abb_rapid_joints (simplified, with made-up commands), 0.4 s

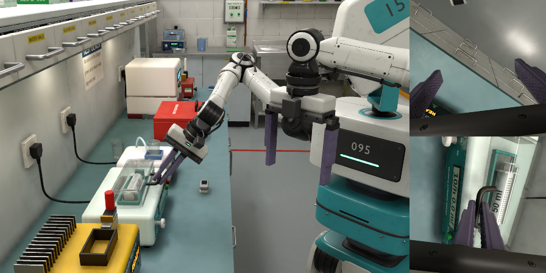R joints 24 117 -28 134 -112 67 -2, 381 -508 151, 42 -43 -80, 57 -56 60, 10. L joints 136 5 -97 77 -45 98 -108, 372 -28 334, 0 0 -100, 0 100 0, 128. Torso joints 371. Camera 1081 450 698, -64 -69 -33, -73 68 0
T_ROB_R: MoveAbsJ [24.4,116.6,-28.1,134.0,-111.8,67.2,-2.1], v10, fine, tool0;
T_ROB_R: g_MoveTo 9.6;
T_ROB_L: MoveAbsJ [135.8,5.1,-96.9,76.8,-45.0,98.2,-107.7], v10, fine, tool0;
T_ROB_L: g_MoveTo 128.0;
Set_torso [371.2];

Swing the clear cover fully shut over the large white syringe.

T_ROB_R: MoveAbsJ [24.6,116.5,-28.9,133.7,-111.3,66.5,-2.3], v20, fine, tool0;
T_ROB_R: g_MoveTo 0.1;
